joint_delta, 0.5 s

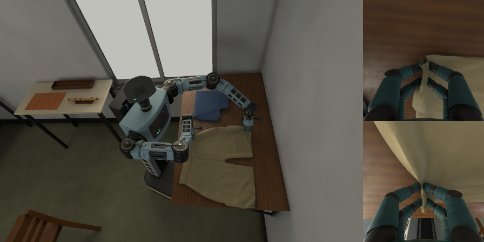R joints 87 -15 -111 99 -97 71 4, 229 133 29, 0 0 -100, 37 -93 0, 0, tips 18 -10 129, 19 5 127, -19 8 128, -19 -8 128. L joints 90 42 -114 60 -78 69 -51, 575 347 39, 0 0 -100, 39 -92 0, 0, tips 19 11 129, 19 -5 127, -19 -7 128, -19 9 129. Torso joints 689. Base. Camera 676 -519 1326, -36 47 -81, 89 45 -13

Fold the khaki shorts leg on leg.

R526528529537519519500501t500519490i500476484m500473483r500527483 L570495495540514554537500t500481490i500524485m500527483r500472483 T501 B500500500
